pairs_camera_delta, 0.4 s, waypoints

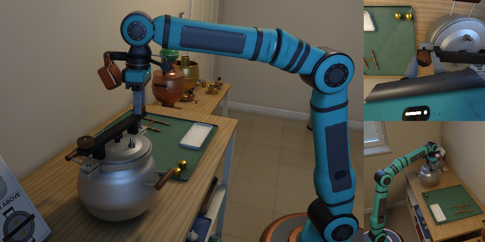R -124 -39 873, -4 91 41, -11 41 -91, 32. Camera 601, 4 -91 -42

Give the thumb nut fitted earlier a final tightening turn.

position x=+0 y=-1 z=+0 rotation rx=-0.2 ry=+5.7 rz=+2.5 grip=-32
